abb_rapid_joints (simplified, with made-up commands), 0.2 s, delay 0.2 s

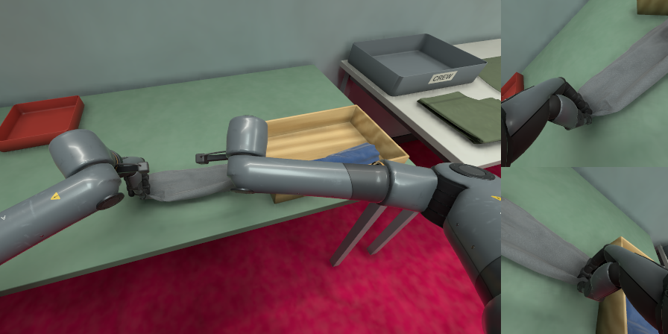R joints 60 37 -70 113 40 -85 80, 518 33 46, -15 -1 -99, 98 11 -15, 0, tips 17 39 122, 24 53 124, 6 52 123, -13 49 121. L joints 6 71 -22 134 43 -78 60, 474 276 46, -16 -3 -99, -98 -13 16, 0, tips 16 -39 125, 24 -52 125, 6 -52 125, -13 -47 121. Torso joints 583. Base. Head 0 49. Camera 128 0 535, 66 0 -75, 0 -100 0
T_ROB_R: MoveAbsJ [59.8,36.7,-70.2,113.5,39.7,-85.5,79.8], v10, fine, tool0;
T_ROB_R: g_MoveTo 0.0;
T_ROB_R: Set_thumb [16.9,38.6,122.1];
T_ROB_R: Set_index [24.0,52.6,123.8];
T_ROB_R: Set_middle [5.6,52.5,123.3];
T_ROB_R: Set_ring [-12.7,48.7,120.9];
T_ROB_L: MoveAbsJ [6.2,71.0,-21.5,134.3,42.7,-78.0,60.0], v10, fine, tool0;
T_ROB_L: g_MoveTo 0.0;
T_ROB_L: Set_thumb [15.7,-39.0,124.5];
T_ROB_L: Set_index [23.9,-51.7,125.2];
T_ROB_L: Set_middle [5.6,-51.8,124.7];
T_ROB_L: Set_ring [-12.6,-47.2,121.2];
Set_torso [583.2];
Set_base [0.0,0.0,0.0];
Set_head [0.1,48.7];

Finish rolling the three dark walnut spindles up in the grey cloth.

T_ROB_R: MoveAbsJ [60.8,34.9,-68.4,109.3,48.0,-86.6,76.0], v100, fine, tool0;
T_ROB_R: Set_thumb [18.2,47.6,119.1];
T_ROB_R: Set_index [23.1,46.5,121.3];
T_ROB_R: Set_middle [5.6,51.4,122.3];
T_ROB_R: Set_ring [-12.8,48.7,120.9];
T_ROB_L: MoveAbsJ [10.2,69.8,-23.1,131.5,49.2,-81.9,57.9], v80, fine, tool0;
T_ROB_L: Set_thumb [18.0,-54.0,119.7];
T_ROB_L: Set_index [22.9,-41.8,121.3];
T_ROB_L: Set_middle [5.6,-47.9,122.7];
T_ROB_L: Set_ring [-13.0,-47.0,121.2];
Set_head [0.2,48.6];
